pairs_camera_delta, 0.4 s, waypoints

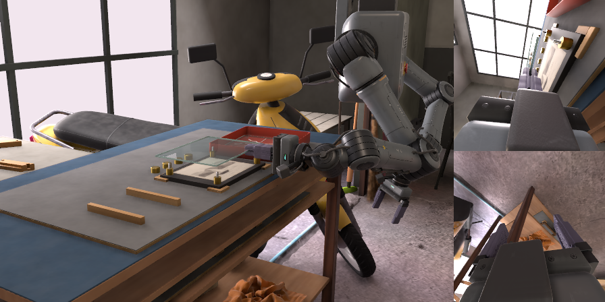R 579 225 1815, -27 89 35, 43 44 -79, 94. L 63 -3 1288, -86 -13 50, 1 97 26, 3. Base. Camera 1260, 0 -97 -25

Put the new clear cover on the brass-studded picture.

R: position x=+0 y=+0 z=+0 rotation rx=-0.1 ry=+0.0 rz=+0.0 | L: position x=+8 y=+12 z=+17 rotation rx=+0.1 ry=+0.1 rz=+0.7 grip=-3 | base forward=+0 left=+0 turn_left=+0.0
